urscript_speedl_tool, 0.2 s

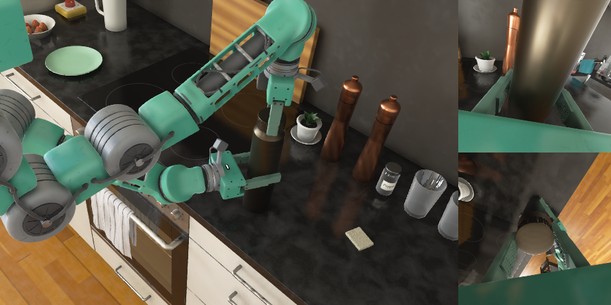R 148 636 802, 0 100 0, -5 0 -100, 60. L 167 775 809, 94 0 33, 33 -1 -94, 70. Base. Camera 906, 6 67 74, 100 -8 0

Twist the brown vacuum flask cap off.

speedl(in_tool([0.000, 0.000, 0.000, -0.01, 0.01, -0.46]), a=5) # right
rq_move(129) # right
speedl(in_tool([0.000, 0.000, 0.000, 0.00, 0.00, 0.00]), a=5) # left
rq_move(106) # left
set_base([0.000, 0.000, 0.00])
